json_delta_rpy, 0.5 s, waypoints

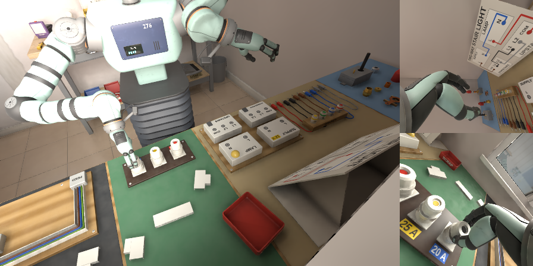R 450 -127 61, 0 0 -100, 99 14 0, 27, tips 16 18 105, 17 59 106, 3 57 105. L 443 318 322, -28 61 -74, -72 -64 -26, 43, tips 12 -12 104, 18 -67 105, 4 -68 105. Base. Camera 946 19 584, -71 13 -69, 27 96 -9

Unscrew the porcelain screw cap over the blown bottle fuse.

{"right": {"position": {"x": -0.6, "y": 0.7, "z": 0.5}, "rotation": {"roll": 0.0, "pitch": 0.1, "yaw": 10.9}, "grip": 0.15, "thumb": {"thumb_x": -2.3, "thumb_y": 34.3, "thumb_z": -14.1}, "index": {"index_x": -0.9, "index_y": -24.6, "index_z": -8.5}, "middle": {"middle_x": 1.0, "middle_y": -11.5, "middle_z": -4.0}}, "left": {"position": {"x": 0.0, "y": 0.6, "z": -0.2}, "thumb": {"thumb_x": 0.1, "thumb_y": 0.4, "thumb_z": 0.0}, "index": {"index_x": 0.0, "index_y": -0.2, "index_z": 0.0}, "middle": {"middle_x": 0.0, "middle_y": -0.2, "middle_z": 0.0}}, "base": {"forward": -0.1, "left": 0.1, "turn_left": 0.0}}
